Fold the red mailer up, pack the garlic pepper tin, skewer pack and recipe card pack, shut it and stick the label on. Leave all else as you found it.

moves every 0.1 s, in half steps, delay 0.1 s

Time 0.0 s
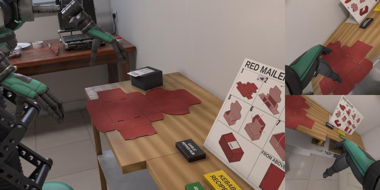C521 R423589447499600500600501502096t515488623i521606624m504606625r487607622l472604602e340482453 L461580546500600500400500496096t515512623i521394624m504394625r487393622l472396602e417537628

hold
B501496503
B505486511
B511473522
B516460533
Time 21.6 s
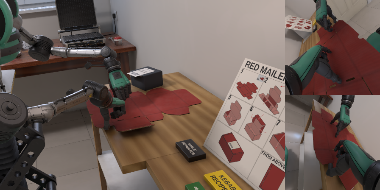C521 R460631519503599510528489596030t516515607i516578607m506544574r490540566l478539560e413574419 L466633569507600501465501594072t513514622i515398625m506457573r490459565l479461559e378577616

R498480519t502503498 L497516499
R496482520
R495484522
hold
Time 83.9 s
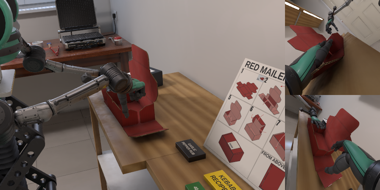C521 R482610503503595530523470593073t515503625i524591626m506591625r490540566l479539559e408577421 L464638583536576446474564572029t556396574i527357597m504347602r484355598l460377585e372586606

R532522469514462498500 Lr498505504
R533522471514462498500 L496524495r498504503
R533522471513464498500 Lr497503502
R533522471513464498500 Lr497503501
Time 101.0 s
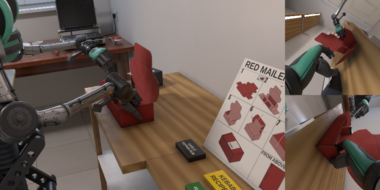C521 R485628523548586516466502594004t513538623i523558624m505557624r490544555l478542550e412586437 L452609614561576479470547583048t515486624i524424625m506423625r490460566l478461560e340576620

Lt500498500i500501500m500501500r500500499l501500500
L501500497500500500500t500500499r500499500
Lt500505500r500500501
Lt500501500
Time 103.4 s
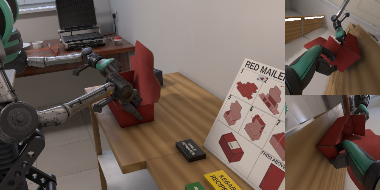C521 R485629522548586516466502594004t513538623i523557624m505556623r490544555l478542550e413586437 L466612578564571471473557578017t515471624i523442624m506435625r490460566l479461560e349587608

L509524473503500501500i502488503
Rt500526489i499497499 L508530474506500504500i503484504
L506530475515500508500i504479505m501495502
Rm500490494 L506528475525502510500i504476505m501493503
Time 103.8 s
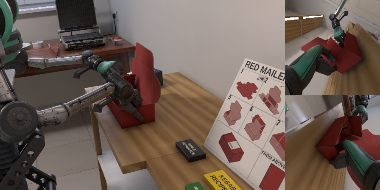C521 R486629522549586515466503594005t512535624i523555623m505554622r490544555l478542550e413586437 L467616576564572473471554579011t515471624i522448621m506440623r490460566l479461560e350587608

Rt507529488i499495497m500493497 L508524476530502512500i504473506m501492504
L506532475534502515500i505470506m501490504
Ri499496498 L507538477534500515500i505468507m501489505
L506546480533500518500i505466507m501489505
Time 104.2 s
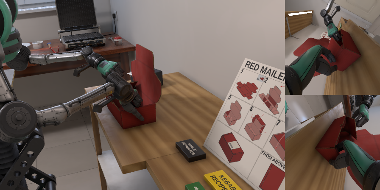C521 R486629521549586515466503594004t511534624i522553622m506553622r490544555l478542550e413586437 L468616574559580490469535589012t515471624i522448620m506440623r490460566l479461560e353583614

L504554480533502518500i506462507m502488506
R507504501501500502500 L507504501500500500500i507459507m502487506
L506504504490500498500i507457506m502486506
L512508497i507460503m502488504
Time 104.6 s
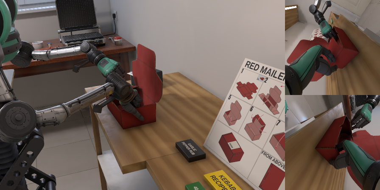C521 R487629520549586514467503594004t511534624i522553622m506553623r490544555l478542550e413586436 L467615576557582497468526591020t515471624i524438625m507432627r490460566l479461560e354582616

R494504510501498502500 Lm501494502
Lm500496501
Li505468501m500498501
Rt507534485i500495498m500492496 L500506491496500502500t500501500i504467500m500498500
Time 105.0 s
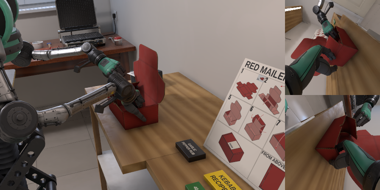C521 R488629520550586514467504594004t512533624i522553622m506553622r490544555l478542550e413585436 L468615576557582498468525591024t515471624i524435625m507430628r490460566l479461560e354582616

R490506511t507535484i499494498 L497506504491500500500
L494504514486500498500m499500499
R490508511 L492502520485500496500i503470499m499504498
Rm499492495 L488502530482500495500t500505500i502472498m499501498
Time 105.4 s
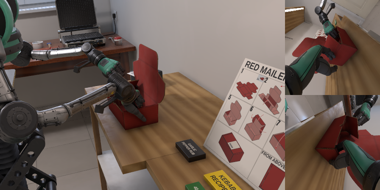C521 R488629520550586514467503594004t511533624i522552622m506552622r490544555l478542550e413585436 L467615578558581492468531590030t515472624i525424627m507429627r490460566l479461560e352581617

L484504545475498494500i501478498m500500499
R494510510i500494497m499491495 L483504557467498491500t500508500i500482496m500495499
L482500560464498490500t500509500i498488496m500492499
Rt507532485i499492496 L483494552464500490500i498504500m500493500
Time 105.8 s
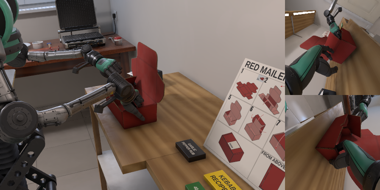C521 R487629521549586515466503594004t512535624i522554623m506554623r490544555l478542550e413586437 L464615587562575478470549582049t515478624i526401624m506428625r490460566l479461560e347583614

L486488544466500490500i498510501
L491490533473498491500i499520502
L495494518i499517501
L500498504496500500500i500512501
